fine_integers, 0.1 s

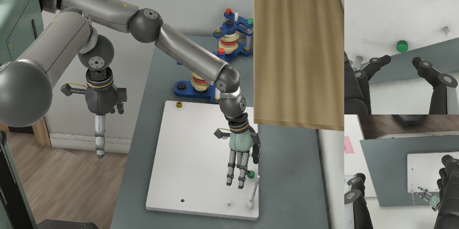R 351 -135 378, 0 0 -100, 0 100 0, 126, tips 0 -75 145, 23 74 147, 0 74 147, -23 74 147. L 744 44 65, 33 -18 -93, 50 87 1, 37, tips 0 28 145, 23 -98 134, 0 -26 147, -23 -102 129. Base. Camera 585 -939 1223, -6 72 -70, 100 9 0
35064,-13529,37847,-11,-31389,-6,12610,0,-7531,14509,2303,7364,14674,0,7364,14674,-2303,7364,14674,74438,4424,6548,7144,26760,-1253,3674,0,2804,14498,2303,-9761,13351,0,-2641,14682,-2303,-10246,12928,0,0,0

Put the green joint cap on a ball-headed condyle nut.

35070,-13563,37841,-9,-31380,16,12610,0,-7528,14510,2303,7361,14675,0,7361,14675,-2303,7361,14675,74469,4421,5603,7155,26760,-1243,3676,0,2852,14510,2303,-10222,12885,0,-2683,14676,-2303,-10240,12935,-2,-3,-4
